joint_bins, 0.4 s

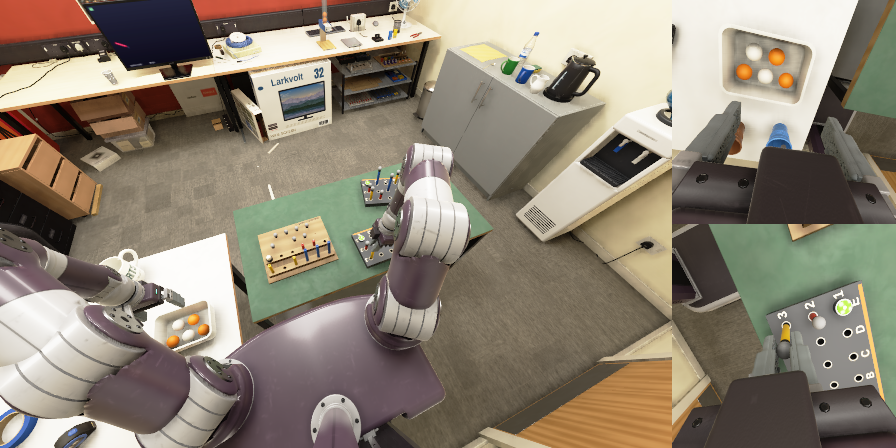R joints 35 31 54 83 34 21 -147, 345 -331 899, 4 22 -98, 98 -19 0, 17. L joints 33 37 13 112 0 18 -33, 360 383 991, 0 0 -100, 0 -100 0, 94. Torso joints 836. Base. Camera 8 -27 1699, 51 -21 -83, -38 -92 0

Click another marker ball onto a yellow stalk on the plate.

128 137 133 117 134 125 122 0 128 128 128 128 128 128 128 255 128 128 128 128
